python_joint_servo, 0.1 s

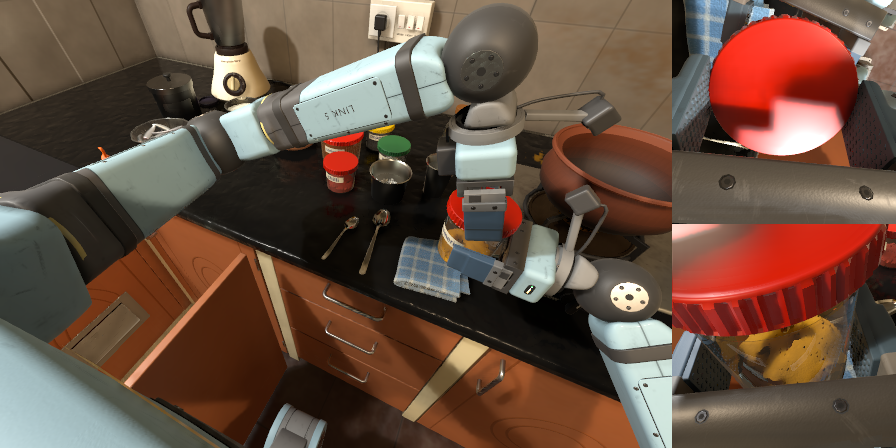R joints 21 21 -32 121 -92 51 -42, 465 -16 179, 9 100 -4, 100 -9 0, 72. L joints 74 18 -63 114 -99 98 7, 465 -15 244, 4 -31 -95, -99 -12 0, 86. Torso joints 285. Camera 139 35 495, 62 30 -73, 44 -90 0
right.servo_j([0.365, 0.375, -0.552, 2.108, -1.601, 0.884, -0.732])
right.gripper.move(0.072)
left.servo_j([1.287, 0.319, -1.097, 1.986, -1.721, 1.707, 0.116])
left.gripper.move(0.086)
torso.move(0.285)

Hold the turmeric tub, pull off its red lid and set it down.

right.servo_j([0.365, 0.375, -0.552, 2.109, -1.601, 0.883, -0.731])
right.gripper.move(0.063)
left.servo_j([1.290, 0.330, -1.089, 1.992, -1.710, 1.712, 0.113])
left.gripper.move(0.076)
